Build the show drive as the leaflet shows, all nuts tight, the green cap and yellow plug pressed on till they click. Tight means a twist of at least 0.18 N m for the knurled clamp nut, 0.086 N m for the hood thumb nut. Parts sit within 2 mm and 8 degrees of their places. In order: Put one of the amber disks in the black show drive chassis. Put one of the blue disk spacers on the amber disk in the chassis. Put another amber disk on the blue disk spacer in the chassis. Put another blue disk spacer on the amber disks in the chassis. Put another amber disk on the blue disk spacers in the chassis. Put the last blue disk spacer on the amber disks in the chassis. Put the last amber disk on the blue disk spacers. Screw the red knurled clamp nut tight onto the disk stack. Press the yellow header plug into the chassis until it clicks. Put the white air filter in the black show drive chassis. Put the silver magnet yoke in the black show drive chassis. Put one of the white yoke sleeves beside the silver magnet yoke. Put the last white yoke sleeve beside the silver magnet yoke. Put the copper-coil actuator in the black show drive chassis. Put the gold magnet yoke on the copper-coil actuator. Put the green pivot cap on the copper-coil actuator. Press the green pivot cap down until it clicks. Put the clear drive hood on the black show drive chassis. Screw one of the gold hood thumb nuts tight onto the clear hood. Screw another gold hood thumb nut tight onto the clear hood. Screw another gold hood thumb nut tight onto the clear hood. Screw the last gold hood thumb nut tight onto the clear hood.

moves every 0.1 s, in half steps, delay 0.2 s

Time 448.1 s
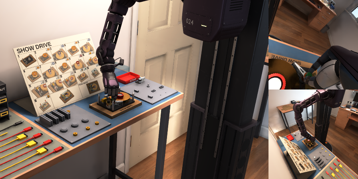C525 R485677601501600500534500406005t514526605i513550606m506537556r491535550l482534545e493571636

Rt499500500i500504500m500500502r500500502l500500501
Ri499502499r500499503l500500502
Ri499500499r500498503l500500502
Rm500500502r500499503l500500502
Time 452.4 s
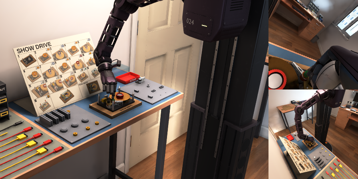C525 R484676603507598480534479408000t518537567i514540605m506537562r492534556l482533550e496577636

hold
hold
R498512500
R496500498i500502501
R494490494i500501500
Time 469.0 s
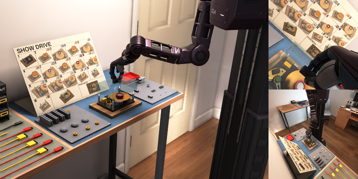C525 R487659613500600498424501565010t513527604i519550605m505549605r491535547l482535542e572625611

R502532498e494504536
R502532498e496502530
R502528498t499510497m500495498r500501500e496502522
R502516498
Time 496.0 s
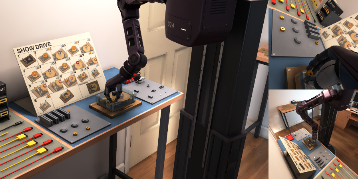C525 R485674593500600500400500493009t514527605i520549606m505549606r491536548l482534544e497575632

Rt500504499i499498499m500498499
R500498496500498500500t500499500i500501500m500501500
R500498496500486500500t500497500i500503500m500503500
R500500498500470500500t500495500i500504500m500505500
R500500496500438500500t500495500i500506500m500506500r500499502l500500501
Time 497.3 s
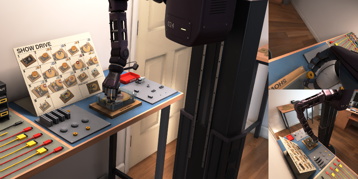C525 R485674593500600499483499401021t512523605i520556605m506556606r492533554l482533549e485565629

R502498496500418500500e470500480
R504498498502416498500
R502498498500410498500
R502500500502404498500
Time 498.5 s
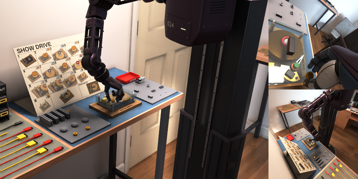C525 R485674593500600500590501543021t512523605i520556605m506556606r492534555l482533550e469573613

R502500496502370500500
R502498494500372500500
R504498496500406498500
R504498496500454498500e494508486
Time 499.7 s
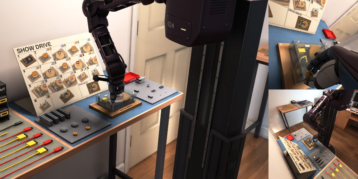C525 R484674593500600500503500600013t512526605i520551606m506551606r492534555l482533550e465579604

Rt500505499i500499500m500498499
R502500498500506500500t501512497i499498499m499497498r500500499l500500499
R502500498502520500500t501511498i499499499r500500497l500500498
R502500498502544500500t501509498i499498499m500497499
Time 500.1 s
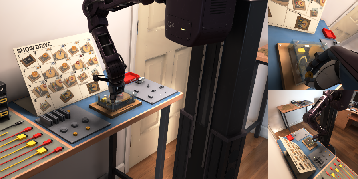C525 R485674593500600499505501600010t512526605i520549606m505550605r492534555l482533550e465579604

R502500500500580500500l500500498
R504500502500610500500r499500498l500500498
R504498500500624500500i499496499l500501498
R504498500500628500500t501509498r500501498
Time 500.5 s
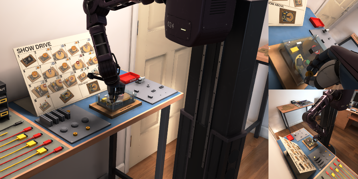C525 R485674593500600500543500590010t512527605i520549606m506550606r492534552l482533547e465578606

R504500500500628500500t501510497l500501499
R504500498500628500500t501511497m499496499r500501498l500501498
R504498498500626500500t502511497
R504498498500626500500
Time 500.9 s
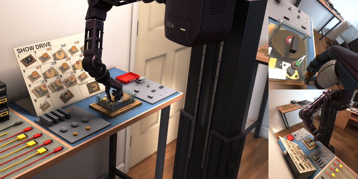C525 R485674593500600500597500523010t512527605i520549606m506549606r492535550l482534546e469573614

R504500496500628502500m500497498r500501499
R502500496500624502500
R502498496500610500500
R502498496498598500500
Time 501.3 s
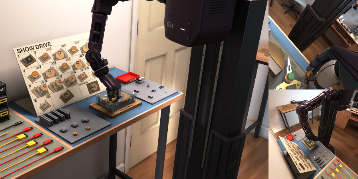C525 R485674593500600500580500439009t512527605i520549606m505549605r492536549l482535544e475568621

R502498496498590500500
R502498496500588502500
R502500496500584502500e528502518
R502500496500582500500
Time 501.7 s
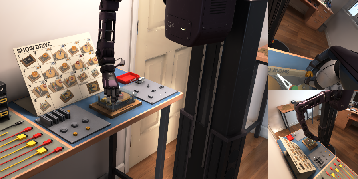C525 R485674593501600499523499403009t512527605i520549606m505549605r492536548l482535544e480565626

R502498496500586500500e536506520
R500498496500586502500
R500498496500596502500e540516518
R498500496500610502500
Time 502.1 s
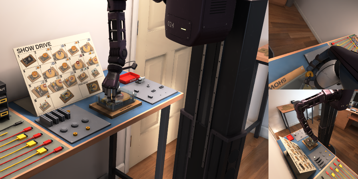C525 R485674593501600500459500409009t511527605i520549606m505550605r492536548l482535544e487566630

R500500496500622502500
R500500498502628500500
R500500498502606500500t503510497i499496498m500497499
R502500498502560500500
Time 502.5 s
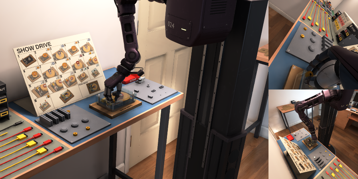C525 R485674593500600499410499457009t512527605i520549606m505549605r492536548l482535544e493570632

hold
hold
Rt501507498m500497499
R500498498r500499501
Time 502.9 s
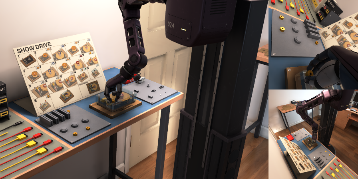C525 R485674593500600500400500493009t513528605i520550605m505550606r492536548l482535544e499575633

Rt501504499i500497499m500498499
Rt500501500i500499500m500499500r500501500
R500500498500490500500t500498500i500502500m500502500r500501499
R500500498500476500500t500496500i499504500m500504500
R500500496500448500500t500495500i500506500m500506500r500499501l500500501
R498498496500412500500m500505500l500499503
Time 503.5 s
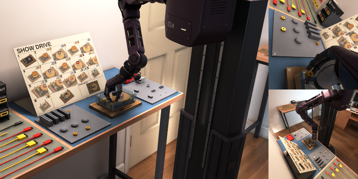C525 R485674593500600500401500486014t512526605i520552606m505552606r492536548l482535544e498574633

R498498496500388500500t500499500i500502500m500502500r500498503
R500498496500382498500r500498503l500500503
R502500496500390498500r500498503l500500501
R502500498500400500500r500499502l500500501e466484486
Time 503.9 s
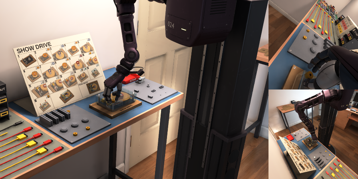C525 R485674592499600499432499426021t512522605i520556606m505556606r492534551l481534547e491567632

R502500500500410500500r500501503l501499502
R500498498500416500500e464494480
R502498498502418498500r500500501
R500498498500416500500r500500501l500500501e466500478
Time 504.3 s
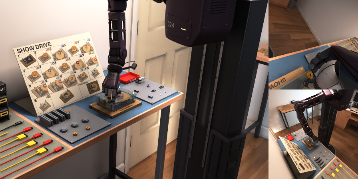C525 R485674593500600499490499400021t512523605i520556606m505556606r492534555l482533549e485565629

R502500498500414498500
R502498496500410498500
R504500498502406498500
R504500500502396500500
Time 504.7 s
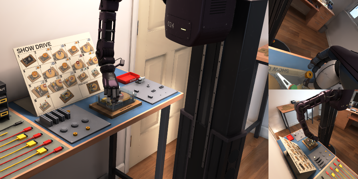C525 R485674593500600499540499408021t512523605i520556606m505556606r492534555l482533550e480565626

R502500500502386500500
R502500498500378498500e466522462
R502498496500372498500
R500498496502372500500
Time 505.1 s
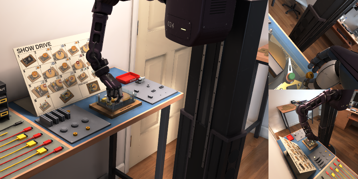C525 R485674593499600500591500460021t512523605i520556606m505556606r492534555l482533550e475568622

R502500498502372500500
R502500498500372498500
R502498496500372498500e478526460
R502498496502368498500
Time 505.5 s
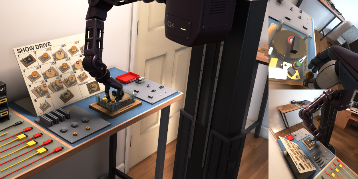C525 R485674594500600500584500554021t512523605i520556606m505556606r492534555l482533550e468574612

R502498496502370500500
R504500496500390500500
R506500496500434498500
hold
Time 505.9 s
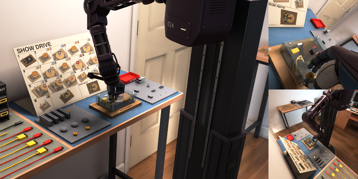C525 R484674593499600500522500598021t512523605i520556606m505556606r492534556l482533550e466578607

hold
R502500498500500500500
hold
hold
R502498498t500505500i500495500m500495500
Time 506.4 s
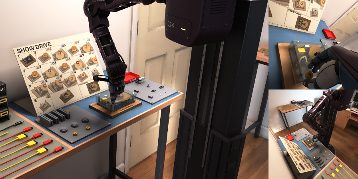C525 R485674593500600500503500600021t512523605i520556606m505556606r492534556l482533550e466580605

Rt500507500i500494500m500494500
Rt500507500i500494500m500494500
R500500498500502500500t500501499i500494499m500494499
Ri500494500m500494500
R500500498500504500500t501507498i500498499m500498499
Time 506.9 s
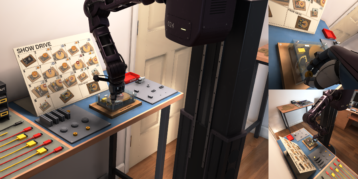C525 R485674593500600500503500600012t512526606i520551606m505551606r492534555l482533550e466580605

R500498498500516500500t501513497i499497499m500498498r500500498l500500499
R500498496500536500500t501514497m500498498l501500498
R502500500502574500500i499496498m500496498r500500497e500484512
R502500502502606500500t502510497l501500498
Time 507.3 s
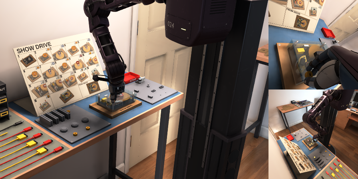C525 R485674593500600500508500600010t512526605i520549606m505549606r492534555l482533550e466579605

R502498500500624500500r500500498l500500498
R504498500500628500500
R504498500500630500500t503511497i499496499m499495498r500500498l500500498
R504498500500630500500
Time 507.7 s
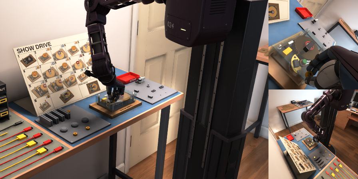C525 R485674593500600500566500575009t511527605i520549605m506549606r492534552l483533547e467576609

R504498498500630500500
R504498498500628500500t503511497m500496498r500501498l500501499
R504498498500628500500
R504498498500628500500
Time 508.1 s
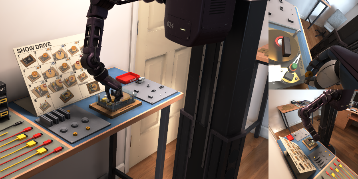C525 R485674593501600500600499495009t512527605i520549605m505548605r492534550l482533546e472571617

R502498498500616502500
R502498498500602502500m500497499r499501499l500501499
R502498498500592500500
R502498498500586500500
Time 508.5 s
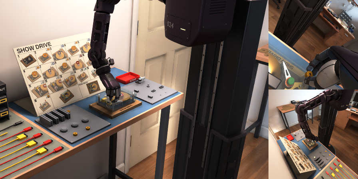C525 R485674593500600500562499422009t512527605i520549605m505548605r492534549l482534545e478566624

R502498496500584500500e526498518
R502498496500584500500
R502498496500584500500e536506520
R502498496500586502500
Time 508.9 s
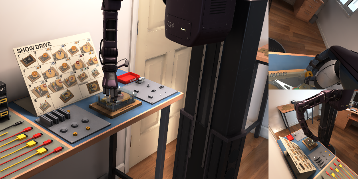C525 R485674593500600500505500400009t512527605i520549605m505548605r491535548l482535544e482565628

R502498496500596502500e542514520
R500498494500610502500
R500498496500620502500
R500498496502628500500
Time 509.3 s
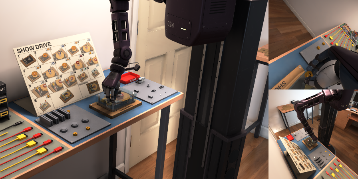C525 R485674593500600499439500420009t512527605i520549605m505548606r491535548l482535544e491567632

R502500498502612500500
R502500498502568500500
R502498498502526500500
hold
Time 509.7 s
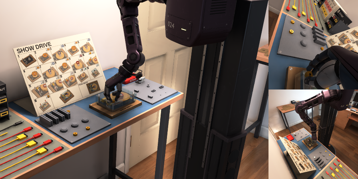C525 R485674593500600499401500488009t512527605i520549606m505549606r491535548l482535544e499575633

R500500496
Rt503509498
Rt501504499i499498499m500498499
R500498496500498500500t500499500i500501500m500501500
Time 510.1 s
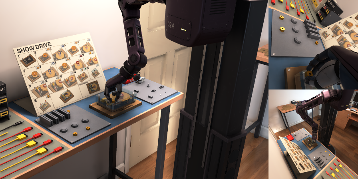C525 R485674593500600500400500493009t512528605i520550606m505549606r491535548l482535544e499575633

R500498496500488500500t500497500i500503500m500503500
R500500496500470500500t500496500i500505500m500505500
R500500496500436500500t500495500i500506500m500507500r500500501l500499502
R498498496500402500500t500497500i500504500m500505500
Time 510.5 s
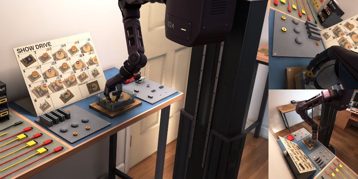C525 R485674593500600500401500487014t512525605i520552606m505551606r491535548l482535544e499575633

R500498498500386500500i500501500m500502500r500499505
R500500498500384500500t500501500l501498503
R502500498500392498500l501499503
R502500498500404498500r500500502l501499502e464486484
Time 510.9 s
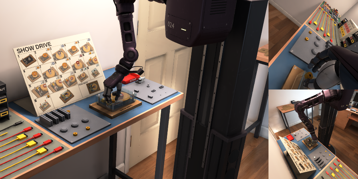C525 R485674592499600499437499422022t512522605i520556606m505557606r491534552l482534546e491567632

R502498500500414500500r500500502l500500501
R500498498500418500500l500500502e464492480
R502498498500416500500
R500498498500414500500r500500501
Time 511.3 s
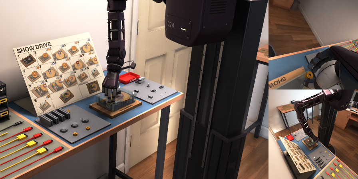C525 R485674593500600499494499400021t512523605i520556606m505556606r491534555l482533549e484565629

R504500498502414498500e470504478
R504500496502410498500
R502498498500402500500
R504500500502392498500
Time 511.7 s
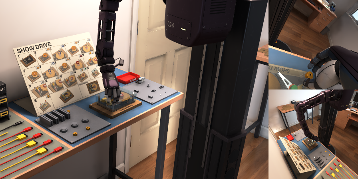C525 R485674593500600499544500410021t512523605i520556606m505556606r491534555l482533550e480565626

R504500498502384498500
R500500498502376498500
R500500498500372500500
R500500498500370500500
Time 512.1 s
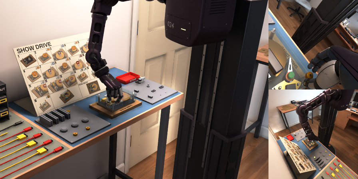C525 R485674593500600500594500465021t512523605i520556606m505556606r491534555l482533550e474568621

R502498498500370498500e472526458
R502498496502372498500
R502498496502372500500
R504500496500372500500
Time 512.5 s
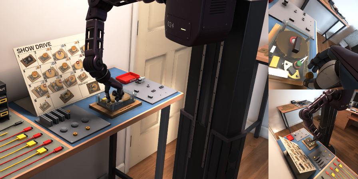C525 R484674594500600500586500551021t512523605i520556606m505556606r491534556l482533550e469573613

R504500496500370498500e490528468
R504500496500400498500
R502498494500450500500
hold
